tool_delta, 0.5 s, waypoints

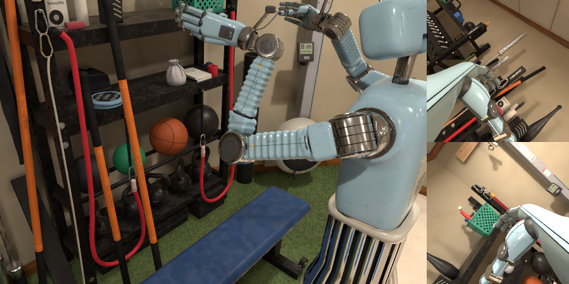R 263 174 1389, -98 0 19, 19 -5 98, 108, tips 16 23 126, 25 155 127, 7 155 127, -11 156 122, -28 156 103. L -28 151 1103, -21 -11 97, 95 20 23, 108, tips 16 -23 126, 25 -155 127, 7 -155 127, -11 -156 122, -28 -156 103. Camera 1660, 1 47 88, 100 -3 0

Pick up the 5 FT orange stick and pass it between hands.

R441503551518501500500 L418488522494494493500
